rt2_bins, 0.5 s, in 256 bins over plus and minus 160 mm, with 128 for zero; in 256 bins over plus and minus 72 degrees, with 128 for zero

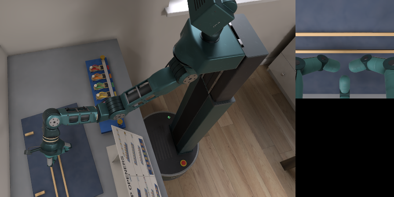R 669 133 77, 8 2 -100, -36 -93 -4, 21, tips 0 -18 135, 15 8 135, -19 11 136. Base. Camera 419 488 1135, -19 -46 -87, -97 24 9

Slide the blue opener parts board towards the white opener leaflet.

0 108 126 170 128 128 128 109 128 106 140 146 139 140 108 139 141 128 128 128
